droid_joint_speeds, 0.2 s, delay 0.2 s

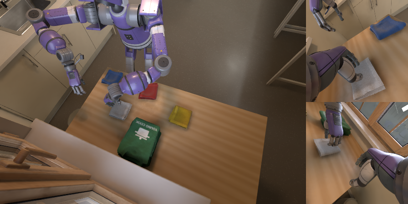R joints 137 67 -122 126 62 -47 48, 473 -199 980, 0 0 -100, 93 38 0, 55, tips 15 12 124, 21 81 125, 4 82 125, -12 82 122. L joints 98 25 -81 81 93 -70 -44, 512 16 906, 2 18 -98, 9 98 18, 29, tips 15 -25 124, 21 -69 125, 4 -69 125, -12 -70 122. Torso joints 441. Base. Camera 887 414 1816, -41 -16 -90, -20 98 -8

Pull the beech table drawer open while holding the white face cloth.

[0.01, 0.21, 0.04, 0.05, -0.08, -0.24, 0.21, 0.43, 0.000, 0.000, 0.000, 0.000, 0.000, 0.000, 0.000, 0.000, 0.000, 0.000, 0.000, 0.000, -0.03, -0.31, -0.06, -0.31, -0.10, 0.00, -0.11, 0.70, 0.000, 0.000, 0.000, 0.000, 0.000, 0.000, 0.000, 0.000, 0.000, 0.000, 0.000, 0.000, 0.000, 0.000, 0.000, 0.00]
